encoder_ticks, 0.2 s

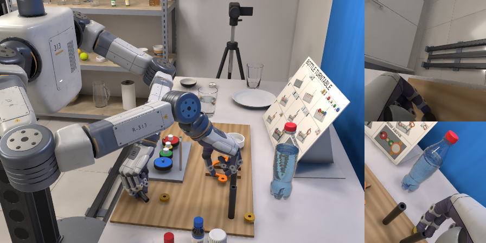R joints 71 54 -70 98 64 -62 27, 620 -240 152, 0 0 -100, 95 32 0, 21, tips 15 28 124, 24 65 125, 6 65 125, -10 40 66, -21 39 60. L joints 63 1 -88 86 80 -58 -58, 393 -200 27, 26 -13 -96, 66 75 7, 7, tips 15 -31 124, 16 -61 125, 6 -43 72, -10 -40 64, -21 -39 58. Torso joints 646. Camera 632 -1004 689, -13 88 -46, 99 14 0
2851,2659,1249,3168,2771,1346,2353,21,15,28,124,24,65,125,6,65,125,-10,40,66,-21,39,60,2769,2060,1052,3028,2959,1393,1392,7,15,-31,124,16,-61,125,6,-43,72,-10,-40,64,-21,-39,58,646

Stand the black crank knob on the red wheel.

2851,2659,1249,3168,2771,1346,2353,22,15,29,124,24,65,125,6,65,125,-10,40,66,-21,39,60,2781,2061,1061,3040,2965,1382,1404,0,17,-48,119,18,-46,120,6,-43,69,-10,-40,61,-20,-40,55,646
